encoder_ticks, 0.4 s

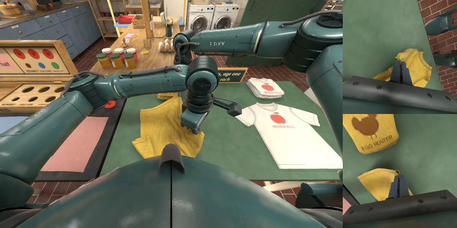R joints 104 13 -109 75 -71 79 60, 517 -43 121, -3 1 -100, -6 -100 -1, 2. L joints 79 3 -77 106 81 -99 -26, 319 -85 126, 0 -10 -99, -80 59 -6, 4. Torso joints 360. Base. Head 0 50. Camera 106 0 463, 64 0 -77, 0 -100 0
3230,2201,805,2902,1241,2948,2736,2,2943,2081,1171,3258,2972,921,1757,4,360,0,0,2048,2047,2616

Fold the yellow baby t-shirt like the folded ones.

3250,2202,817,2902,1237,2959,2707,4,2963,2074,1198,3263,2998,916,1682,0,360,0,0,2048,2048,2616
